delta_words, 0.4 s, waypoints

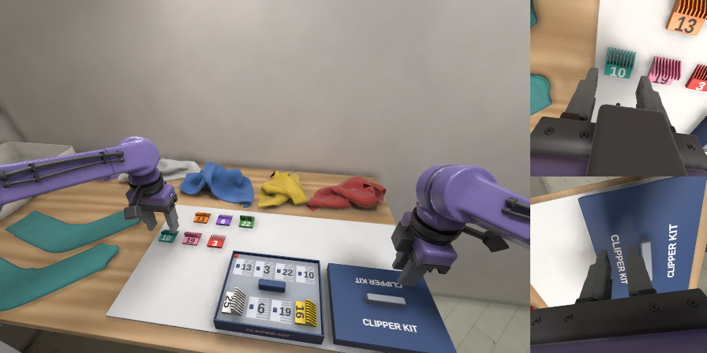R 278 428 261, 0 100 0, -13 0 -99, 23. L -266 461 414, 0 100 0, 99 0 -13, 51. Base. Camera 520, 0 59 81, 100 0 0

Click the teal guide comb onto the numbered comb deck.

R right 0 L down 38 near 1 tipaway 0 open 1 B500500500
